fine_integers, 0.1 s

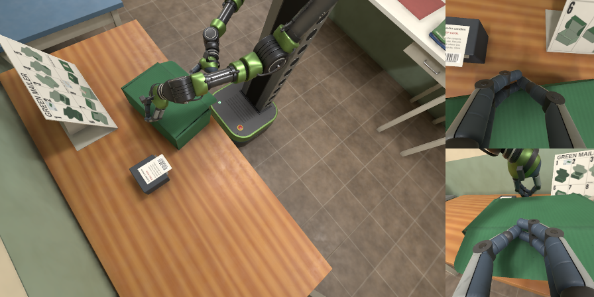R 500 16 151, 94 28 -21, 28 -96 0, 0, tips 0 -6 144, 12 4 146, -12 4 145. L 736 42 142, 58 -2 -82, -3 -100 0, 0, tips 0 4 145, 12 -5 146, -12 -5 147. Base. Camera 808 483 934, -28 -19 -94, -79 60 12
50020,1644,15118,-22877,-3314,-18513,0,0,-558,14421,1152,403,14611,-1151,403,14537,73586,4245,14197,29879,-441,9464,0,0,405,14465,1151,-499,14609,-1152,-541,14661,0,0,0

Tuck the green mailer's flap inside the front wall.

50473,1821,16554,-22885,-3312,-18500,0,0,-443,14324,1151,336,14584,-1151,492,14591,73449,4193,14110,29892,-431,9423,0,0,307,14466,1152,-340,14535,-1152,-319,14533,0,-2,-1
